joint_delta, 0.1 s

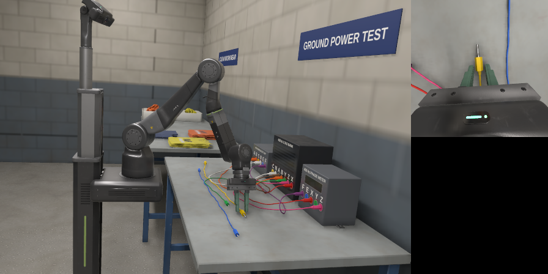R joints 21 52 102 -48 26 111, 480 -286 860, 0 -35 -94, -100 -2 0, 26. Torso joints 512. Base. Camera 84 -1546 1370, 18 97 -17, 98 -17 7

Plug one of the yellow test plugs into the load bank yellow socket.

R503507499488494509500 B500500500
